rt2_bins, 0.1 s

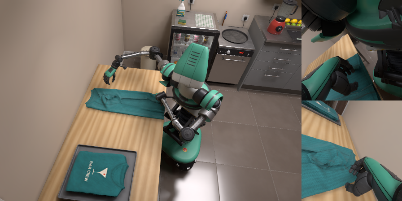R 393 -598 109, 9 0 -100, 100 5 9, 31, tips 15 24 124, 21 70 125, 4 70 125, -12 70 121, -28 72 109. L 215 -142 87, 0 1 -100, 74 68 0, 29, tips 15 -25 124, 21 -69 125, 4 -69 125, -13 -69 122, -28 -71 109. Base. Camera 1094 540 1364, -49 -45 -75, -72 70 5

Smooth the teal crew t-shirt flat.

0 128 128 128 128 128 128 173 128 128 128 128 128 128 128 128 128 128 128 128 128 128 128 130 123 124 128 128 128 178 128 128 128 128 128 128 128 128 128 128 128 128 128 128 128 128 128 128
